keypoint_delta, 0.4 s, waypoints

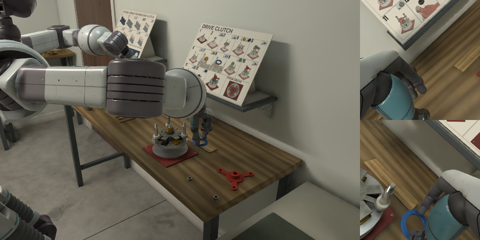R 86 592 1093, 0 100 -1, 57 1 82, 21, tips 21 29 153, 23 86 154, 9 55 81. L -176 497 1411, -3 100 1, -93 -3 -38, 29, tips 21 -33 153, 33 -82 155, 9 -82 155. Base. Camera 702, 0 42 91, 100 0 0

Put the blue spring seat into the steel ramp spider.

R468415520509500510488500488t501514497i502485496m500500499 L500500500496500498504500501t500499500i500501499m500501499 B500500500
